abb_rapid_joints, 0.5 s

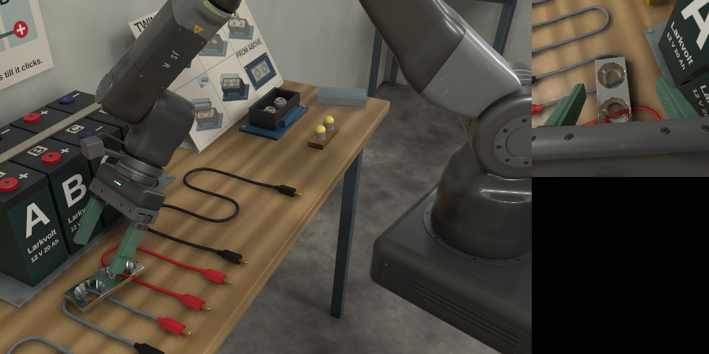R joints -34 53 84 65 35 72, 475 391 64, 1 64 -76, 100 -2 0, 85. Torso joints 476. Base. Camera -95 657 585, 55 -62 -56, -75 -66 0
MoveAbsJ [-34.2,53.1,84.1,65.1,35.5,72.3], vmax, fine, tool0;
g_MoveTo 85.0;
Set_torso [475.8];
Set_base [0.0,0.0,0.0];

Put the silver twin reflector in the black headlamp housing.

MoveAbsJ [-35.3,56.1,83.9,67.5,34.7,68.1], vmax, fine, tool0;
g_MoveTo 68.0;
